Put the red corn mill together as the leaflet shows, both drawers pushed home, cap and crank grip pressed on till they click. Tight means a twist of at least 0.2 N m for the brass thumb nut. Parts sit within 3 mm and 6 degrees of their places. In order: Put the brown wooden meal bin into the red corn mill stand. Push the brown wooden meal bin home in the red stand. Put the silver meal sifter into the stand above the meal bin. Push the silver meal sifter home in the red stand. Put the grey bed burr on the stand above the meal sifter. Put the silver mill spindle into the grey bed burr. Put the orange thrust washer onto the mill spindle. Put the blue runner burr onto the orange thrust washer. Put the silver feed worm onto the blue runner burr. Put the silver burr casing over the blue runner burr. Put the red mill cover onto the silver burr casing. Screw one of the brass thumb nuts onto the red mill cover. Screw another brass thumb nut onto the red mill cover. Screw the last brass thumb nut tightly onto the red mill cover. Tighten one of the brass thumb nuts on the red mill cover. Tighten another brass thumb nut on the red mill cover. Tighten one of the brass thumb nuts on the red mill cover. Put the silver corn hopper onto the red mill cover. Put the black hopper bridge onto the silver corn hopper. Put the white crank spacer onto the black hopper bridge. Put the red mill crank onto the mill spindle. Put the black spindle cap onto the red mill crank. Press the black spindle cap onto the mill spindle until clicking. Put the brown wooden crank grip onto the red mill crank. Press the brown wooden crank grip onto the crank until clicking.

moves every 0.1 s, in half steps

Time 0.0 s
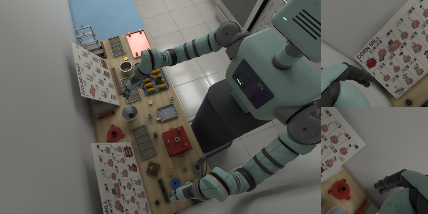C567 R465669340500600500409500458081t513490603i518589604m503590605e509676398 L516675237500600500591500542081t513510603i518411604m503410605e584687246

R502496500 L502496500
R502502500e492492517 L502502500e506500487
R502516500e481480548 L502516502e518502462
R502534500e475478562 L502534502e529506441
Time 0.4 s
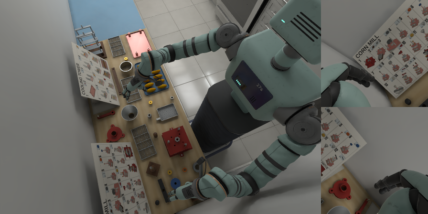C567 R465672340500600500409500458081t513490603i518589604m503590605e507674403 L515677238500600500591500542081t513510603i518411604m503410605e586687243

R502546502e477482560 L502546500e534506433
R503498490e509520477 L503500494
L505504494
R505500494
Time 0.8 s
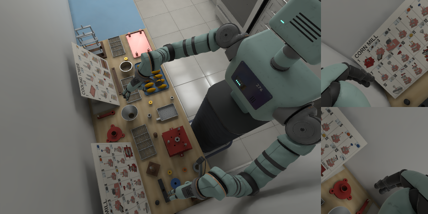C567 R465672339500600500409500458081t513490603i518589604m503590605e506674404 L515677238500600500591500542081t513510603i518411604m503410605e586688242

hold
hold
B499499502
B493494510
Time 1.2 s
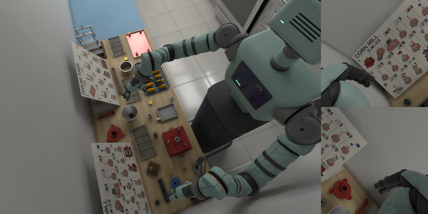C567 R465672339500600500410500457081t513490603i518589604m503590605e506674404 L516677237500600500590500543081t513510603i518411604m503410605e586687242

B485486522
B477478535
B470471546
B463465555
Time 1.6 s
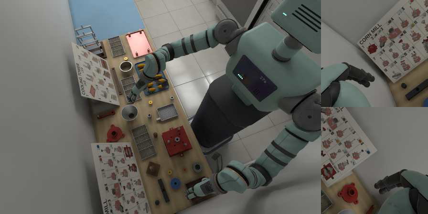C567 R473672336500600500415500447081t513490603i518589604m503590605e505674406 L535678241500600500585500553081t513510603i518411604m503410605e601688253

B459460562
B457456567
B455455570
B456455569
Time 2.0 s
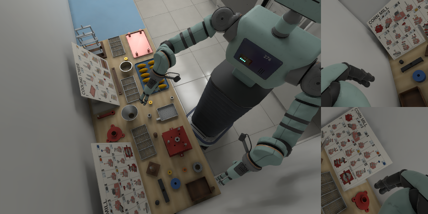C567 R486672336500600500428500430081t513490603i518589604m503590605e503674410 L566677256500600500572500570081t513510603i518411604m503410605e628687280

B458457566
B461461561
B466467552
B472473542
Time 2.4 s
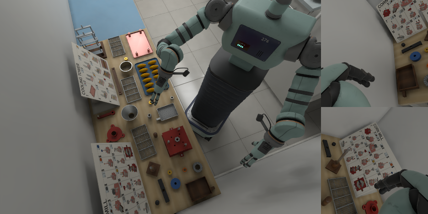C567 R496672338500600500442500419081t513490603i518589604m503590605e500674413 L589677273500600500558500581081t513510603i518411604m503410605e647687308

B479481531
B488489519
hold
hold
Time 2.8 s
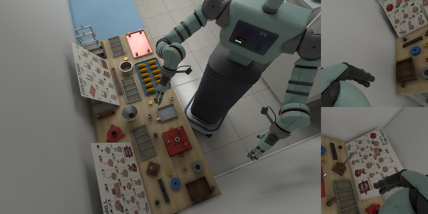C567 R499672338500600500446500416081t513490603i518589604m503590605e499674413 L595677278500600500554500584081t513510603i518411604m503410605e652688319

hold
L502498500
hold
hold
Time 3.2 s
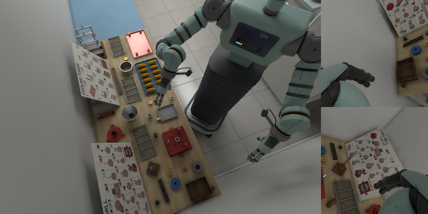C567 R499672337500600500445500416081t513490603i518589604m503590605e499674414 L595677277500600500554500584081t513510603i518411604m503410605e652688319

hold
hold
hold
hold
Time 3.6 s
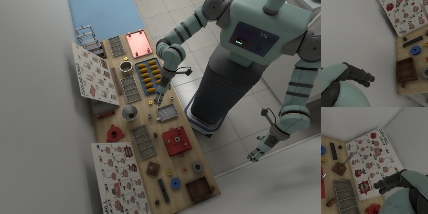C567 R499672337500600500445500416081t513490603i518589604m503590605e499674414 L595677277500600500554500584081t513510603i518411604m503410605e652688319

hold
L502498504
Re498502496 L502502504e513500491
R502494504 L502508504e520500486
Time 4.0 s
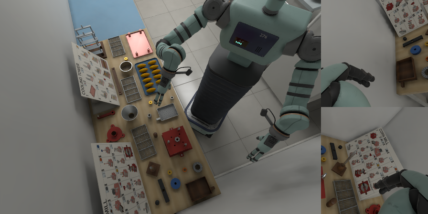C567 R499672337500600500445500416081t513490603i518589604m503590605e499674413 L595678277500600500554500584081t513510603i518411604m503410605e654687318

Re495504493 L502512500e518504486
Re493504493 L502514500e513506487
Re491504491 L502518500e515510488
Re489504491 L502520502e516514486
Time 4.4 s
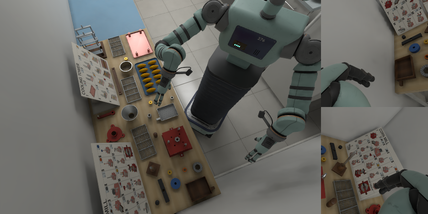C567 R499672337500600500445500416081t513490603i518589604m503590605e497675412 L595683277500600500554500584081t513510603i518411604m503410605e658689315

Re489504491 L502522504e516516486
Re487504491 L502526502e516518486
Re485502488 L502528502e516520484
Re485504488 L502532502e516522484
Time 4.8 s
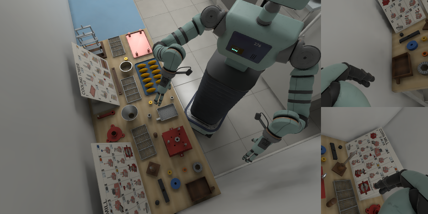C567 R499672337500600500445500416081t513490603i518589604m503590605e494676411 L595690277500600500554500584081t513510603i518411604m503410605e662693312

R502494502e483502490 L502534500e516522482
Re483500490 L502534500e516522482
Re483500490 L500538502e516524482
Re485500490 L500538502e516524482
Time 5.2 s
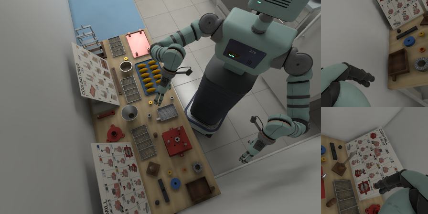C567 R499672337500600500445500416081t513490603i518589604m503590605e490676409 L595700277500600500554500584081t513510603i518411604m503410605e666699308

Re485500490 L502540502e514526483
Re485500492 L502540502e514526483
Re487500492 L502542502e516524482
Re487502491 L502542502e514522481
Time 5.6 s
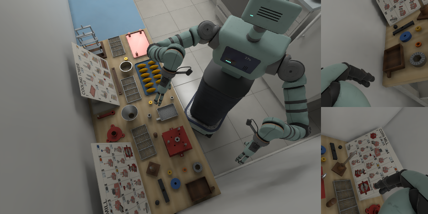C567 R499672337500600500445500416081t513490603i518589604m503590605e487675408 L595710277500600500554500584081t513510603i518411604m503410605e670704305

Re489502491 L502540502e512522481
Re489502491 L502540502502500500500e512522481
Re491504491 L502538502e510522481
Re491504491 L502536502500500500500e510520481
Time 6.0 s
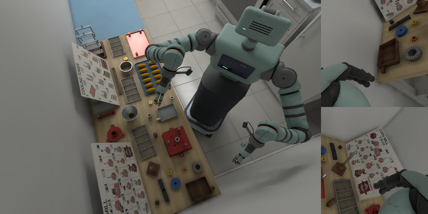C567 R499671337500600500445500416081t513490603i518589604m503590605e484675406 L595719277501600501554499584081t513510603i518411604m503410605e673709300

Re493504491 L500536502e510518481
Re495506489 L500534502e508518481
Re495508489 L502532502e508516481
Re497508490 L502528502e508514483
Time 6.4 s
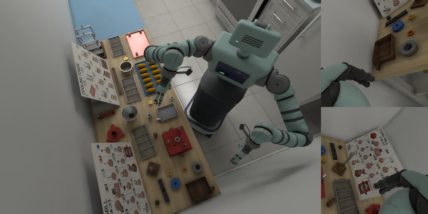C567 R499671337500600500445500416081t513490603i518589604m503590605e483676405 L595728277501600501554499584081t513510603i518411604m503410605e676713296

R502498502e497508490 L502526502e506512487
Re499508492 L502522502e505508489
Re499508492 L502520504e505504491
R500500502e499508492 L502518504e505502492
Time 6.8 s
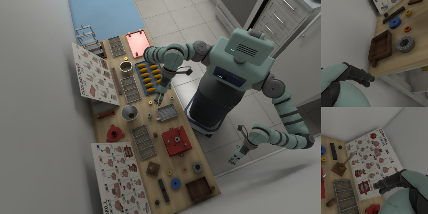C567 R499671337500600500445500416081t513490603i518589604m503590605e482676404 L595733277500600500554499584081t513510603i518411604m503410605e678714294

Re499510492 L500514502e503502492
L500510502e503500494
L502506502e504494496
Le504490498
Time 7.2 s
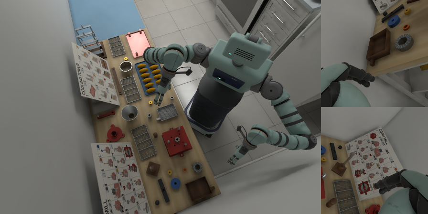C567 R499672337500600500445500416081t513490603i518589604m503590605e482677403 L595735277501600500554499584081t513510603i518411604m503410605e680712293

hold
hold
hold
L488502485496508498500t500497501i500503501m500503500
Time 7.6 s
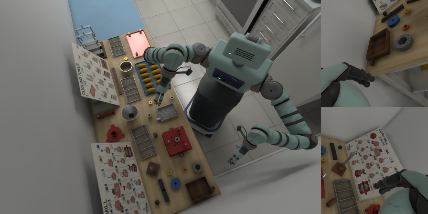C567 R499671337500600500445500416081t513490603i518589604m503590605e482677403 L595735277501600500555500583081t513510603i518411604m503411605e680711292

L473506467492518495500t500492501i500509501m500509500
L463510452491524495500t500488501i500511501m500512500
L454512443491528493500t500488500i500512500m500512500
L451514438489532493500t500489500i500510500m500512500
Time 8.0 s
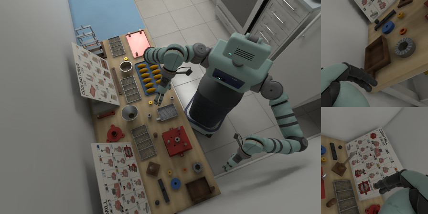C567 R499672337500600500445500416081t513490603i518589604m503590605e482677403 L586738265505600493570501571061t513497605i518424605m504424605e672717291

L451514436487534492500t500497500i500501500m500502500
L451512436487532492500t500485500i500510500m500506500
L453512436487532492500t500496500i500504500
L454512439487532492500t500489499i500506499
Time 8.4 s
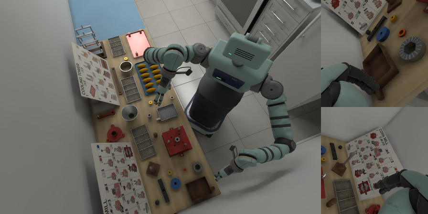C567 R499672337500600500445500416081t513490603i518589604m503590605e482677403 L576741250509598483586501551044t513488605i518432606m504430605e660722289

L456512443489530493500t500503500i500499500
L465508456491524495500t500503500
L477504471492516497500
L490500485
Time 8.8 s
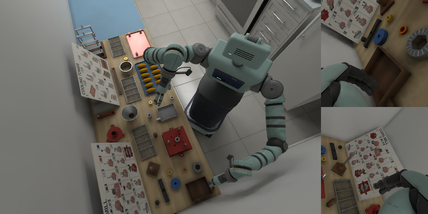C567 R499672337500600500445500416081t513490603i518589604m503590605e482677403 L569743241510597476593500537046t513490605i518431606m504431605e650722288

L498498496498502500500
hold
hold
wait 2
L502496504
